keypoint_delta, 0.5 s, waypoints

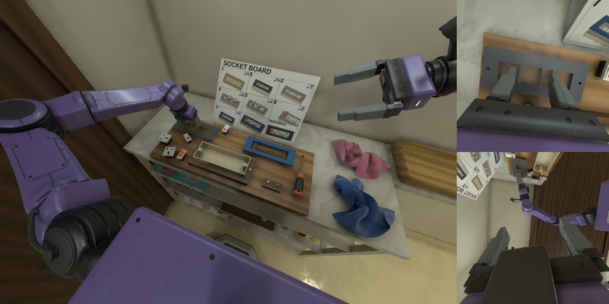R 261 214 307, -86 45 25, -15 25 -96, 94. L -173 515 538, 14 93 33, 93 0 -38, 58. Base. Head 22 55. Camera 586, 0 82 57, 100 0 0

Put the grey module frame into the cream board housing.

R500500500 L499533501 B500500500
